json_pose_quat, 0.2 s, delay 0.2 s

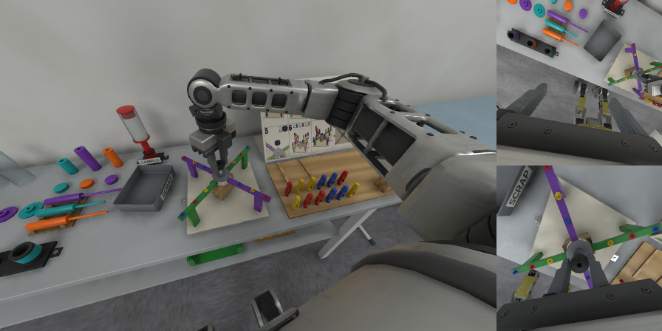R 460 -95 142, 0 0 -100, 49 -87 0, 31. L 437 230 425, 0 0 -100, 0 -100 0, 110. Base. Head -24 45. Camera 114 -33 475, 65 -29 -71, -41 -91 0
{"right": {"position": [0.460, -0.095, 0.142], "rotation": [0.000, 0.967, 0.255, 0.000], "gripper": 0.031}, "left": {"position": [0.437, 0.230, 0.425], "rotation": [0.000, -1.000, 0.000, 0.000], "gripper": 0.110}, "base": [0.000, 0.000, 0.000], "head": [-0.419, 0.784]}

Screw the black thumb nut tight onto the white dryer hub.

{"right": {"position": [0.460, -0.096, 0.139], "gripper": 0.000}}
